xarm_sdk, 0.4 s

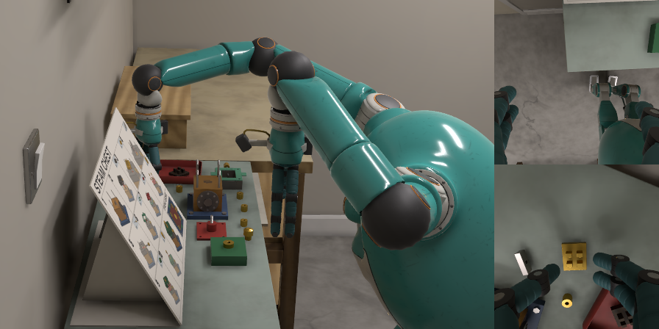R 623 -225 46, -1 -1 -100, 46 -89 1, 36, tips 0 -27 146, 12 26 147, -12 26 146. L 316 310 220, 0 -1 -100, 0 -100 1, 126, tips 0 75 145, 12 -74 147, -12 -74 147. Camera 350 1574 792, 2 -93 -36, -100 -4 4
right.set_servo_cartesian([622.7, -225.2, 45.6, 179.7, 0.6, 27.6])
right.set_gripper_position(244)
right.move_thumb(0.0, -27.2, 145.6)
right.move_index(11.5, 26.2, 146.9)
right.move_middle(-11.5, 25.9, 146.4)
left.set_servo_cartesian([316.1, 309.6, 219.8, 179.7, -0.1, 0.0])
left.set_gripper_position(850)
left.move_thumb(0.0, 75.1, 145.4)
left.move_index(11.5, -74.0, 146.6)
left.move_middle(-11.5, -74.0, 146.6)

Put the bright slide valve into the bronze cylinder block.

right.set_servo_cartesian([624.2, -222.0, 41.6, 179.7, 0.6, 27.1])
right.set_gripper_position(248)
right.move_index(11.5, 26.2, 147.0)
right.move_middle(-11.5, 26.0, 146.4)
left.set_servo_cartesian([315.9, 309.5, 219.9, 179.6, -0.1, 0.0])
